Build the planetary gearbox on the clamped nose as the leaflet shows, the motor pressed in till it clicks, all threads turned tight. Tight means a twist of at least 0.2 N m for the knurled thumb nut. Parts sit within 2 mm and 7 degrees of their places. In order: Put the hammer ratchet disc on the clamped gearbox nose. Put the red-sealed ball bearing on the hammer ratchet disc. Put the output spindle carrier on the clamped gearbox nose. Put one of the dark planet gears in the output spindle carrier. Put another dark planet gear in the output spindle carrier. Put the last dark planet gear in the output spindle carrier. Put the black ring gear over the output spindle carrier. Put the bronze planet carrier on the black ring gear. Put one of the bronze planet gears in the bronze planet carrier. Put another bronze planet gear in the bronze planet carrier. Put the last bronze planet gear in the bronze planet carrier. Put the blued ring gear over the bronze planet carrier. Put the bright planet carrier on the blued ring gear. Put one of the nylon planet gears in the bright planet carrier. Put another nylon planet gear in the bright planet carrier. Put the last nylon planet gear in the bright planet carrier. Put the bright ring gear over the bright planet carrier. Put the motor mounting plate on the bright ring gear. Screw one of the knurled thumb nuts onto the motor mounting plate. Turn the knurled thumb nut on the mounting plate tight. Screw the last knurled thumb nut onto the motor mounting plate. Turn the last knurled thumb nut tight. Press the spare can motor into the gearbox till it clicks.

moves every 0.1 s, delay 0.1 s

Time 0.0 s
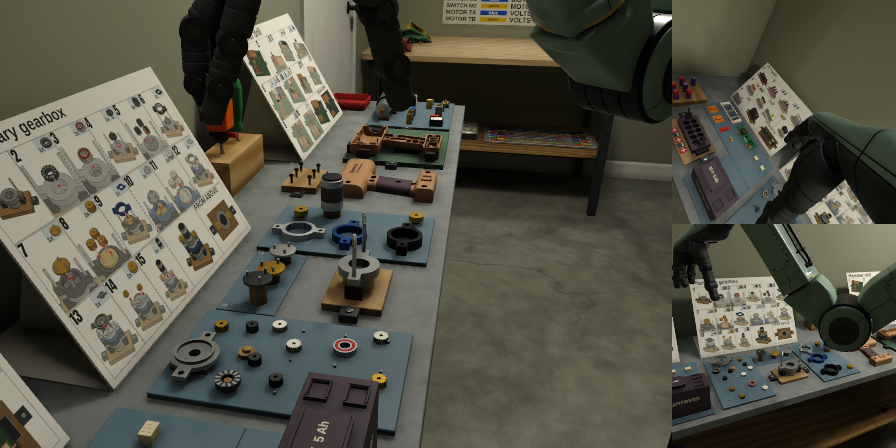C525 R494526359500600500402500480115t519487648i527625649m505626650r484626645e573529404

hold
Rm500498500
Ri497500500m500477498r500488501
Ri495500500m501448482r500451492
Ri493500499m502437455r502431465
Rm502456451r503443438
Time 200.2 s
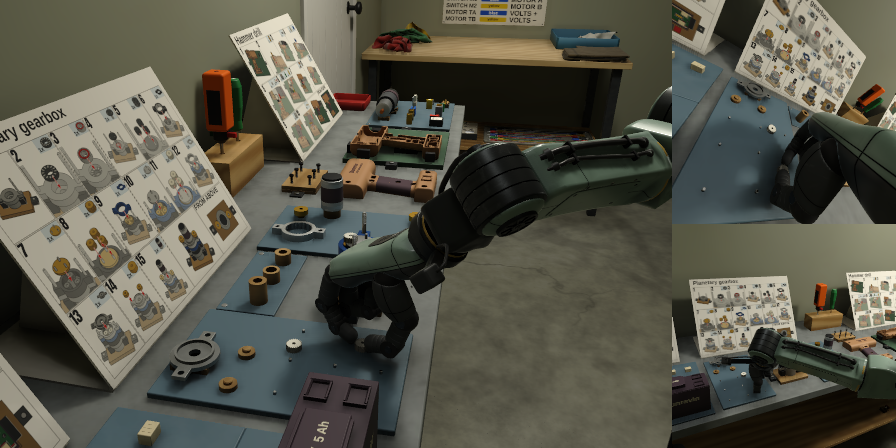C525 R506609399495600504421494561004t523539629i524569631m508554576r487552567e608552428

Rt500493501i499509499m500500507r500497508
Rt499496500m500500507r500497508
Rt500499500m500500507r500499506
Rt500502500m500499506r500500504
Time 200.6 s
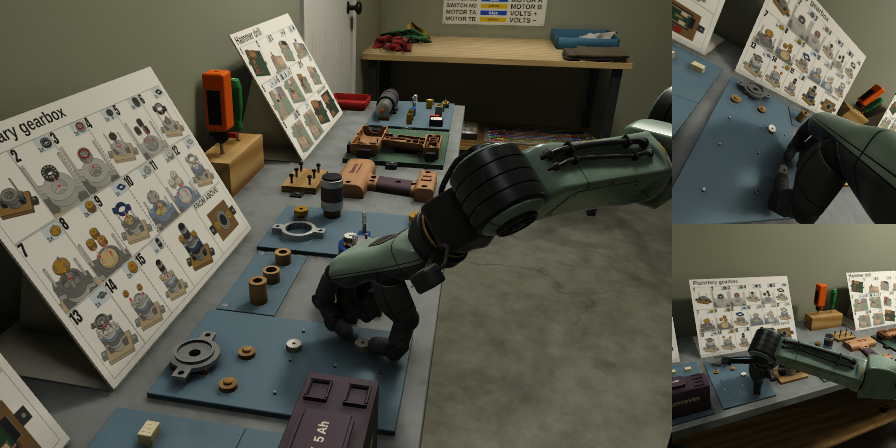C525 R506609399495600504421494561014t522533629i523578630m508553584r487548576e608552428

Rr500500503
hold
Rm500500501
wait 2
Rt500503500i501497500
Rt500504500i501495500
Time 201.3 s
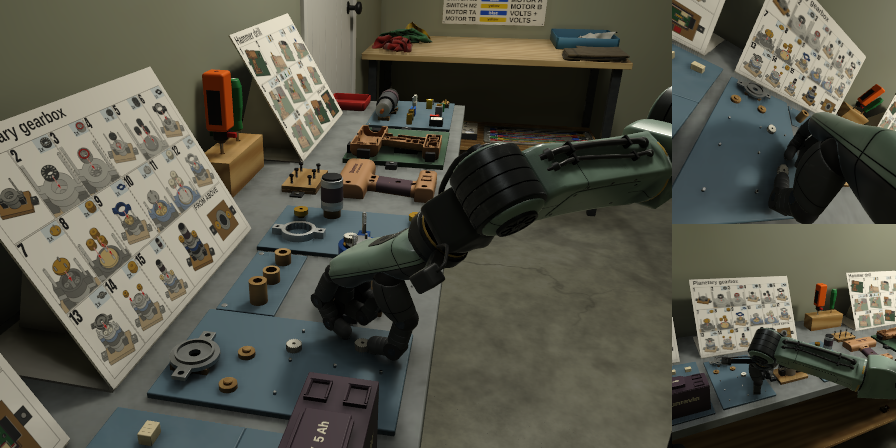C525 R506609399495600504421494561011t523535629i524578630m508552589r487548580e608552428

Ri500495500
Rt500502500i500495500
Ri500495500
Rt500502500i501495500
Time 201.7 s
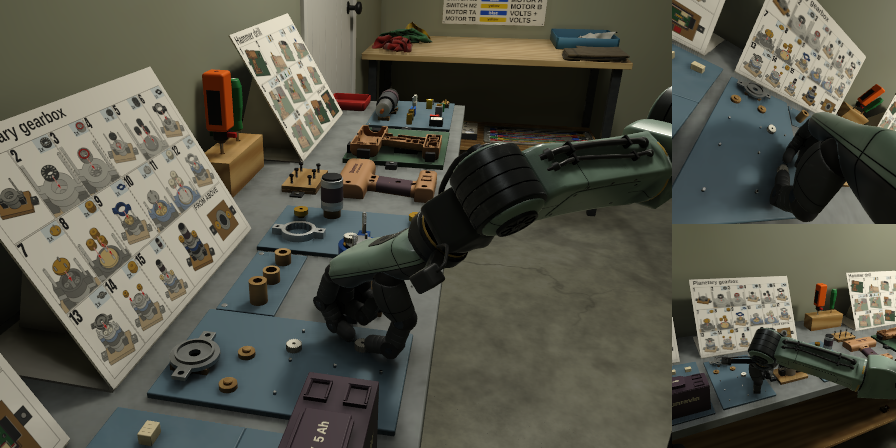C525 R506609399495600504421494561004t523539629i524571631m508552589r487548580e608552428

Ri501495500
Rt500504499i501495500
Rt500501499i500498499
Rt500504497i500497497m500500497r500500497
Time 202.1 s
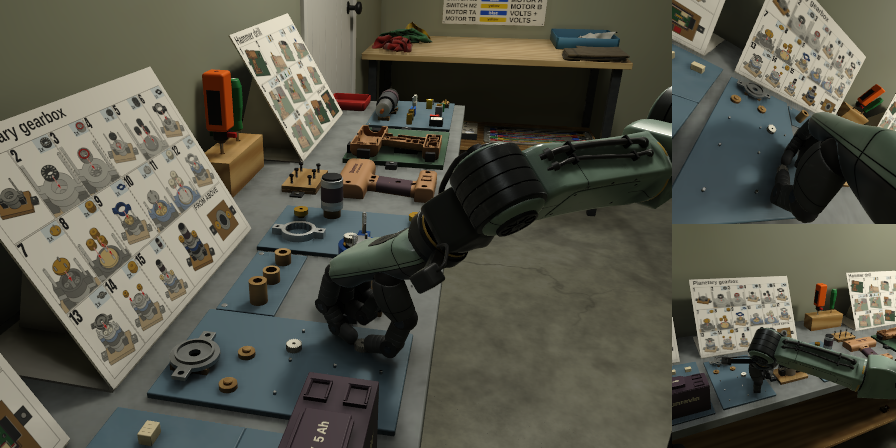C525 R506609399495600504421494561002t522540630i525568632m508552589r487548580e608552428

R500495500i500496497m500499496r500500496
R500485500t501506497i501495497m500500496
R500484500i501495498m500500496r500500497
R500492500m500500496r500500497
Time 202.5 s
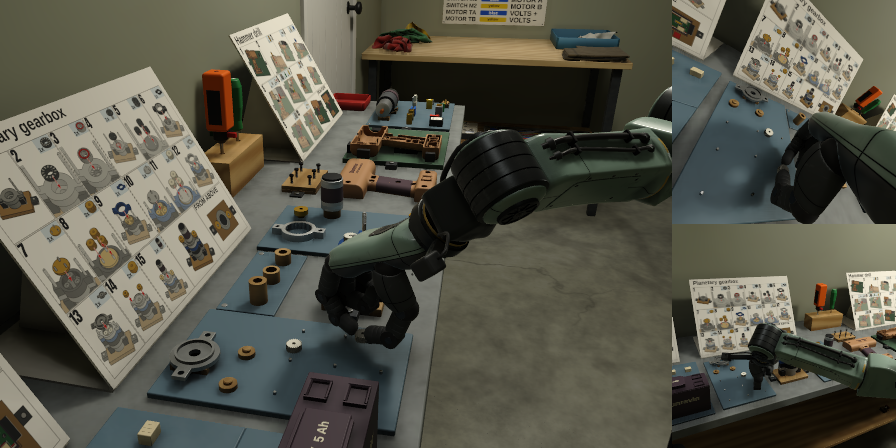C525 R506604399495600504421494561002t522539629i524569631m508552585r487548575e608552428

Rm500500496r500500497
Rm500500496r500501497
Rm500500496r500501497
R500491504
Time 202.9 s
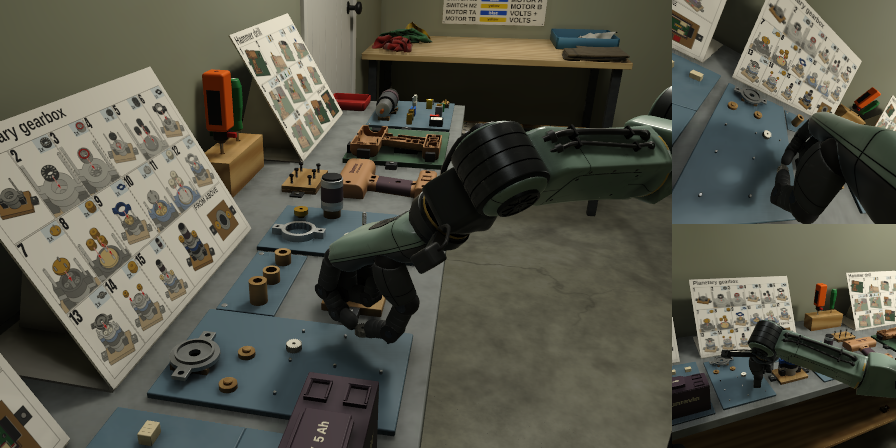C525 R506604399495600504421494561002t522539629i525569631m508552580r487549572e608552428

R501475512500502500500m500501497r500501497
R502465523500504500500
R502464534500505500500
R502467542501506499500m500501499r500502499
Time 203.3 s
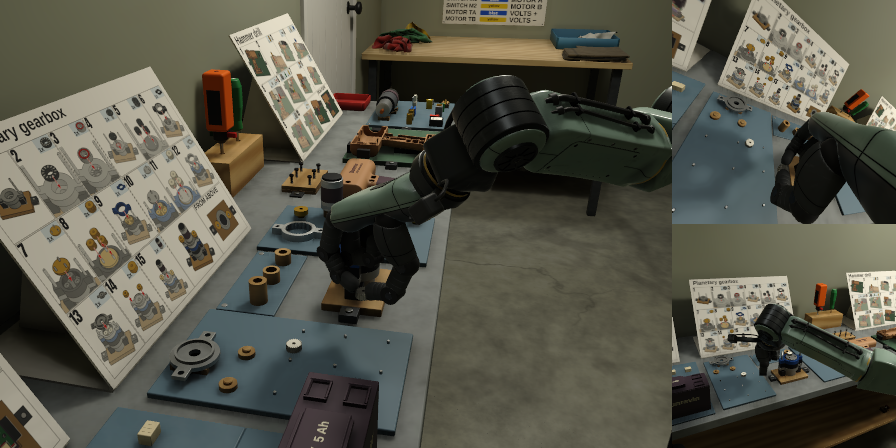C525 R507590408495600504424494565002t523539629i525569631m508553576r487550568e609553431

R502471547501507499500
R502480550501508500500
R503492551501508500500
R503505542501506500500
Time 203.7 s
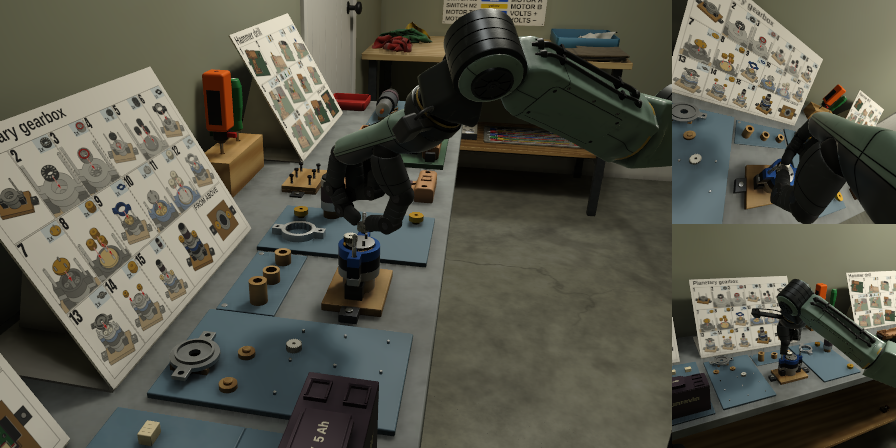C525 R508582429496600504432494573003t523539629i525569631m508554576r487552567e611554435

R501518524501504500500
R501520509
R500511502
hold
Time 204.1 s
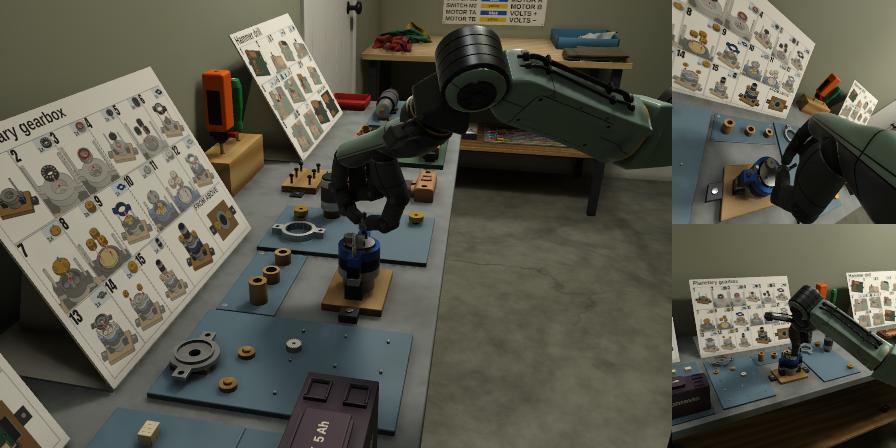C525 R509588436496600505434494575003t523539629i525569631m508554576r487552567e614554437

hold
hold
R501501500
R502503500
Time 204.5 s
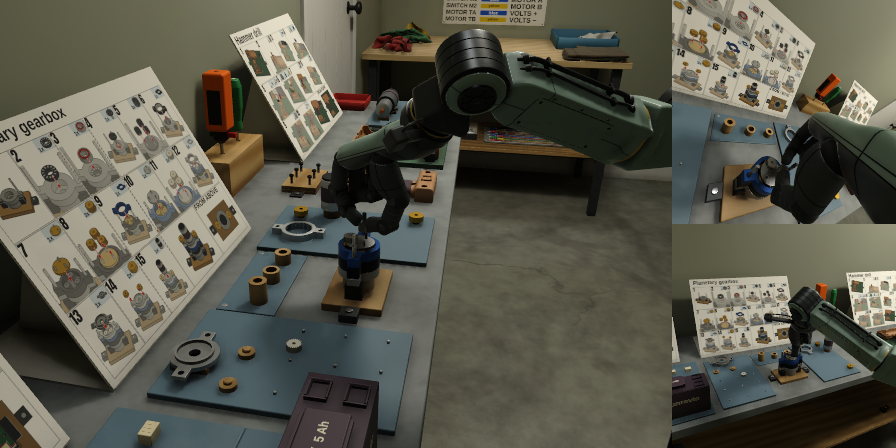C525 R509588436496600505434493575003t523539629i525569631m508554576r487552567e614555437

R501504500
R500504500
hold
hold
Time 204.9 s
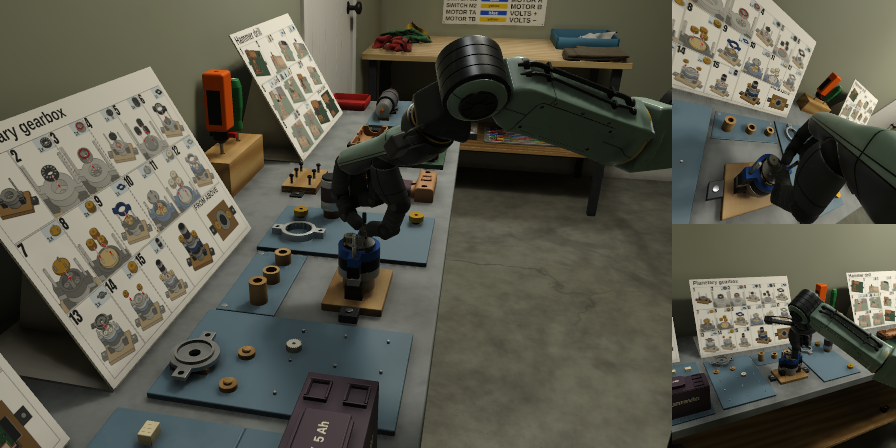C525 R509590436496600505434493575003t523539629i525569631m508554576r487552567e615555437

hold
R500502500
R500504500
hold
hold
